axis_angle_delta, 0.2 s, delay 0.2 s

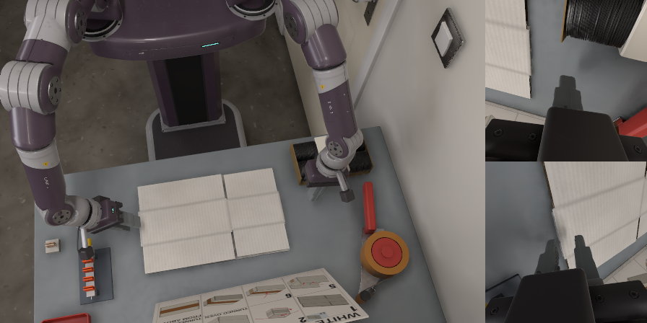R 495 -191 56, -1 54 -84, 1 84 54, 25. L 499 272 63, 15 -20 -97, 3 98 -20, 0. Base. Camera 895 4 1205, -41 9 -91, 18 98 1

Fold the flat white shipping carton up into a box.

right position: 0.0 0.0 0.0
left position: -0.1 -0.3 -1.5; rotation: 0.98 -0.15 -0.10 1.8
base: 0.0 0.0 0.0
